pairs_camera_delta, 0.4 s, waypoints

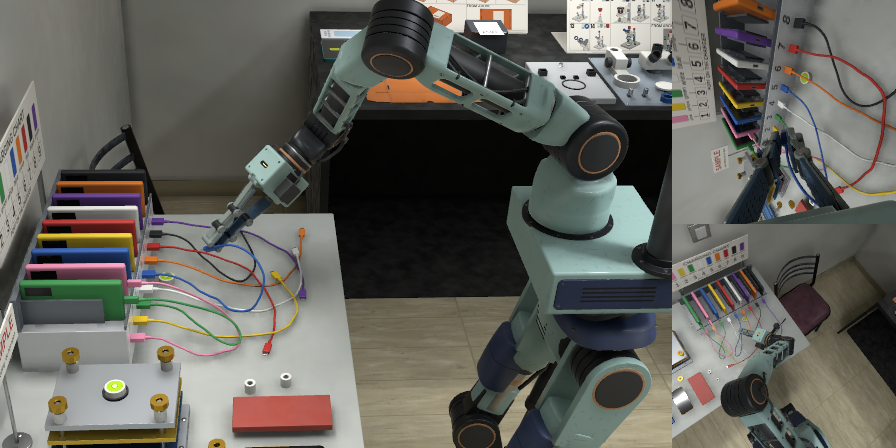R -210 24 1644, -70 71 2, 43 40 81, 12. Base. Camera 1041, 4 -85 -53

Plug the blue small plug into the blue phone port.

position x=-23 y=+24 z=-23 rotation rx=-18.0 ry=-13.9 rz=+11.0 grip=-12
